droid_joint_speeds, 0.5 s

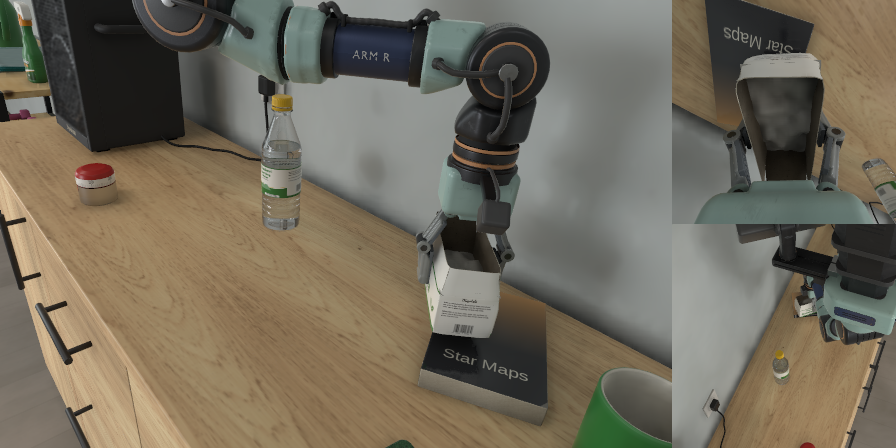R joints 55 25 65 0 -90 82, 280 -399 86, 0 0 -100, -68 73 0, 65. Torso joints 468. Base. Camera -144 -631 380, 61 64 -46, 74 -67 7

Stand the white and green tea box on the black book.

[0.06, 0.42, -0.84, -0.01, 0.43, 0.44, 0.34, 0.000, 0.000, 0.000, 0.000]
